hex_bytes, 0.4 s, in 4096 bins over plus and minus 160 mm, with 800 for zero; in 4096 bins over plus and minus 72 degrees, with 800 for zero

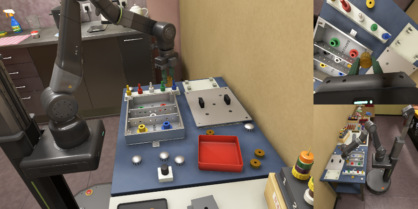R 9 472 939, 0 100 0, 74 0 68, 34. Base. Camera 608, -5 54 84, 100 10 0

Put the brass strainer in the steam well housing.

51649D883800800800FFF800800800
